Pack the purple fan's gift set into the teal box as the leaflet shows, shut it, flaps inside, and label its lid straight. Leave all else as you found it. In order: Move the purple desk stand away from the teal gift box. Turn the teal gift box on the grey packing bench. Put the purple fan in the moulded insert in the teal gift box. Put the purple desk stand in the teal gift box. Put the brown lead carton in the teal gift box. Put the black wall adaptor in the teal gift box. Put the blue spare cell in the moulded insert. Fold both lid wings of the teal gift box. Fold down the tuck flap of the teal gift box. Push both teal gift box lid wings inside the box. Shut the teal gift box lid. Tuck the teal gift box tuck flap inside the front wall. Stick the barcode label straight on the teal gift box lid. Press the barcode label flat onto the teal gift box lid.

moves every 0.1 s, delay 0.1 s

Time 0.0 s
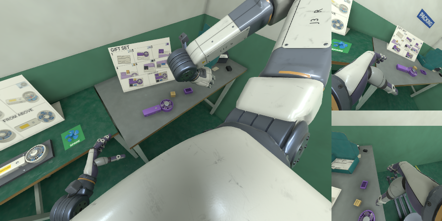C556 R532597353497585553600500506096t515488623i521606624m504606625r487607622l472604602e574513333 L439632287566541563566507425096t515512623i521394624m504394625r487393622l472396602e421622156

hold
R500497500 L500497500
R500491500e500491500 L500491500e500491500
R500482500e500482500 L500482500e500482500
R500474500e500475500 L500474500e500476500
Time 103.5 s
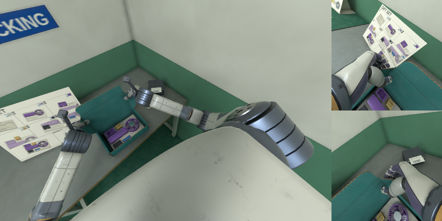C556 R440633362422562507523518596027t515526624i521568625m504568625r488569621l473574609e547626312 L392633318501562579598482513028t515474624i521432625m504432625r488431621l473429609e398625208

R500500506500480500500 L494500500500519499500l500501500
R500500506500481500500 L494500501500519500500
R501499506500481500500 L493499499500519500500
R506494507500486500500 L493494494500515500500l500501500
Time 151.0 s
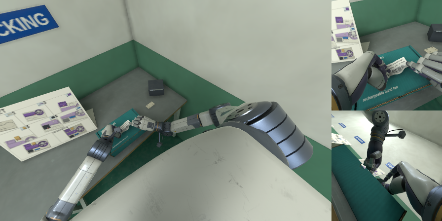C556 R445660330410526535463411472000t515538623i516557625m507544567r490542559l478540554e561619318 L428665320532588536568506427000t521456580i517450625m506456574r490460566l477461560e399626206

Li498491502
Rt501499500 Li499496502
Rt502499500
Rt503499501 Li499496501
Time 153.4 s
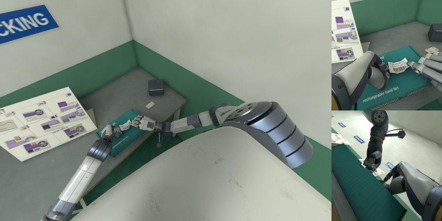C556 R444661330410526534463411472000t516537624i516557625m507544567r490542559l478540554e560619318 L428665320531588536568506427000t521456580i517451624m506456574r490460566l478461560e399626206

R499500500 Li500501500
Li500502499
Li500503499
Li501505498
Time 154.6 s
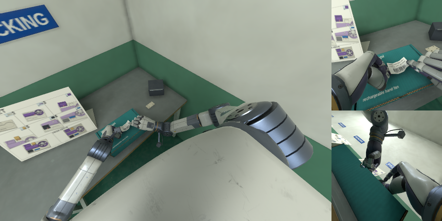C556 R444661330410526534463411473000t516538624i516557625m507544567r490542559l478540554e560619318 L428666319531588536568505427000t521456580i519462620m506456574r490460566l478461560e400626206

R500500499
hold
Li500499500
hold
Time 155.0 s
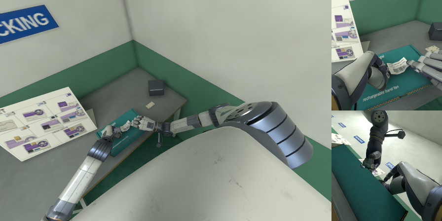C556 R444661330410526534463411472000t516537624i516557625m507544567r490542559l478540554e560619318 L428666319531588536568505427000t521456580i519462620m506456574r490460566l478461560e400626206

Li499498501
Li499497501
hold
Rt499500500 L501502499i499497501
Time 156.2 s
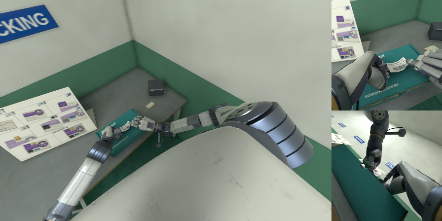C556 R444661330410526534463411473000t516537624i516557625m507544567r490542559l478540554e560619318 L428665317531588535568505427000t521456580i518456623m506456574r490460566l478461560e399626204

L498499497
hold
L500500499
L500500500
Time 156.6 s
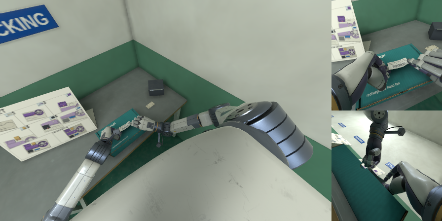C556 R444661330410526534463411472000t516537624i516557625m507544567r490542559l478540554e560619318 L428665316531588535568505427000t521456580i517454624m506456574r490460566l477461560e399626203

hold
hold
Rt500501500
hold
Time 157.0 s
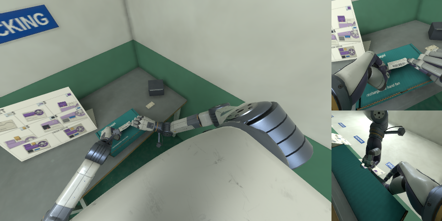C556 R444661330410526534463411473000t516537624i516557625m507544567r490542559l478540554e560619318 L428665316531588535568505427000t521456580i517454624m506456574r490460566l478461560e399626203

hold
hold
hold
R500499500502499499500 L497499498
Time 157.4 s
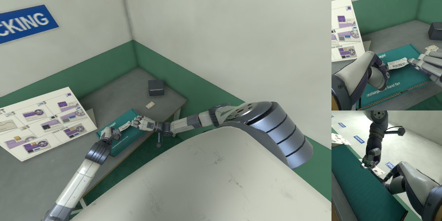C556 R444661330410526534463411473000t516538624i516557625m507544567r490542559l478540554e560619318 L428665316531588535568505427000t521456580i517454624m506456574r490460566l478461560e399626203

R500498499505498499500t499499500 L495497497
R500497499509497498500e498491511 L492494496
R500497499511496498500 L491493496
R499496501513496498500 L491492498
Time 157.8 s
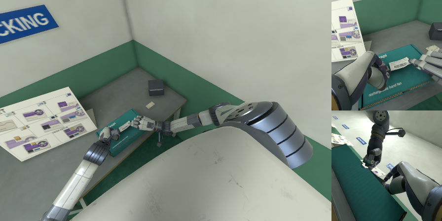C556 R444660329410526534463413467000t516537624i516557625m507544567r490542559l478540554e560618319 L426664315531588535568505427000t521456580i517454624m506456574r490460566l478461560e398625202

R499497499514495497500e497489513 L493493500
R499497498514495497500 L494492501
R499497499514495497500e496487515 L495493501
R499500499514495497500 L496495501
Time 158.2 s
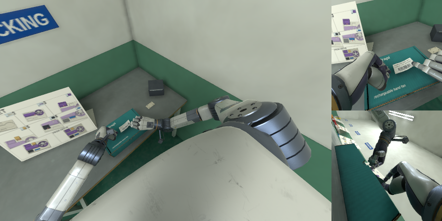C556 R444659329408523533462423449000t516537624i516557625m507544567r490542559l478540554e559614325 L423661315531588535568505427000t521456580i517454624m506456574r490460566l478461560e395623201

R499500500514494497500t501500500 L498497501
R499501499514494497500e495487514
R499501499513495497500
R499502499511496497500
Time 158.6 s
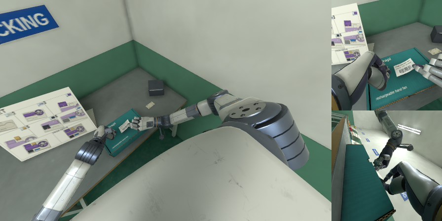C556 R443659328407521530464436433000t516537624i516557625m507544567r490542559l478540554e558609329 L422659315531588535568505427000t521456580i517454624m506456574r490460566l478461560e394623202

R500503500508497498500e495493507
R500504500505498499500
R500504500e494496504
Re496498502
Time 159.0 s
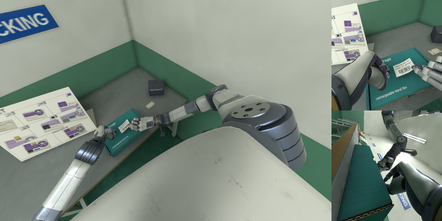C556 R443659328406520529465445424000t516537624i516557625m507544567r490542559l478540554e556606333 L422659315531588535568505427000t521456580i517454624m506456574r490460566l478461560e394623202

hold
hold
Rt500501500
hold
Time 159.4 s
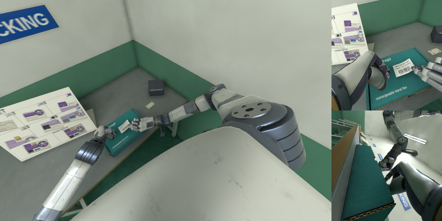C556 R443660328406520529465446424000t516537624i516557625m507544567r490542559l478540554e555606333 L422659315531588535568505427000t521456580i517454624m506456574r490460566l478461560e394623202

hold
Rt499500499
hold
hold
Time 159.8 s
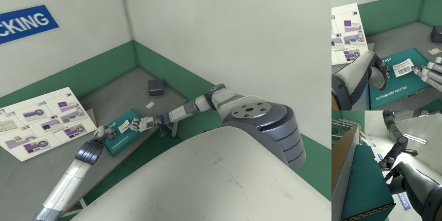C556 R443660328406520529465446424000t516538624i516557625m507544567r490542559l478540554e555606333 L422659315531588535568505427000t521456580i517454624m506456574r490460566l477461560e394623202

hold
hold
R499500502500497500500
R499500504500495500500t500500501e490493508
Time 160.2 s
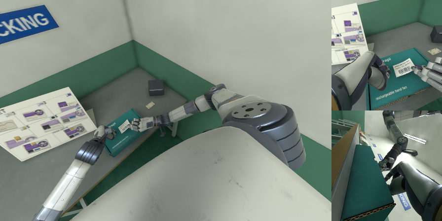C556 R443660328406520529465446424000t516538623i516557625m507544567r490542559l478540554e555606333 L422659315531588535568505427000t521456580i517454624m506456574r490460566l478461560e394623202

R498500505500494500500e487491510
R498501504500494500500e488492508
Rt501500500e492496504
hold
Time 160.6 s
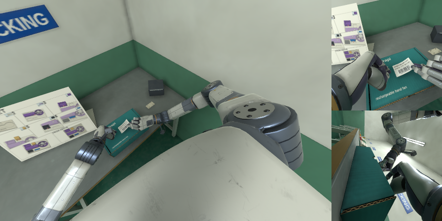C556 R443660329405520522470446422000t515538624i516557625m507544567r490542559l478540554e551603336 L422659315531588535568505427000t521456580i517454624m506456574r490460566l477461560e394623202

hold
hold
hold
hold
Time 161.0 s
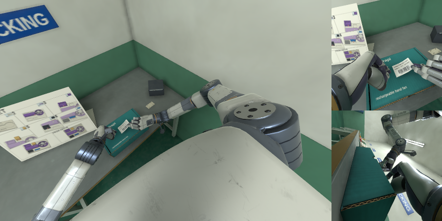C556 R442660329404520521472446421000t516538624i516557625m507544567r490542559l478540554e550603337 L422659315531588535568505427000t521456580i517454624m506456574r490460566l477461560e394623202

hold
L502501502
L505502504
L510504508e504503509
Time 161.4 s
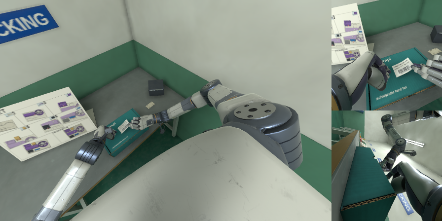C556 R442660329404520521472446421000t516538624i516557625m507544567r490542559l478540554e550603337 L422659316531588535568505427000t521456580i517454624m506456574r490460566l478461560e395623202

L512505510
L513505511
L513506510
L512505509500501500500
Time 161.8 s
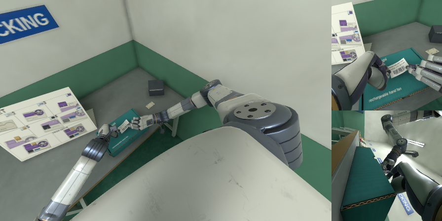C556 R442660329404520521471446421000t516538624i516557625m507544567r490542559l478540554e550603336 L426661319531588535568505427000t521456580i517454624m506456574r490460566l478461560e397624206

Rt499500500 L509506507
L505505505
L502506502
L500506500
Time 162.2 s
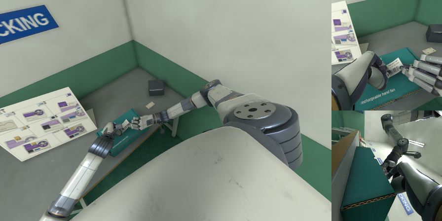C556 R442660329404520521471446421000t516538624i516557625m507544567r490542559l478540554e550603336 L430663322532588535567505426000t521456580i517454624m506456574r490460566l478461560e400626209

L500506500
L500505500
L501505500
L500505500
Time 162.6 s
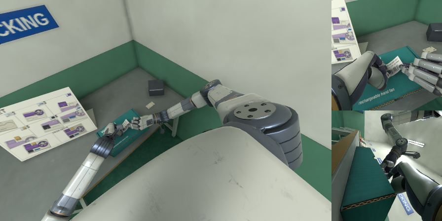C556 R442660329404520521472446421000t516538624i516557625m507544567r490542559l478540554e550603337 L430665322532588535567505426000t521456580i517454624m506456574r490460566l478461560e401627209

Rt501500500 L500506500i500498501
R500500501
L501506500i499497501
Li499495502
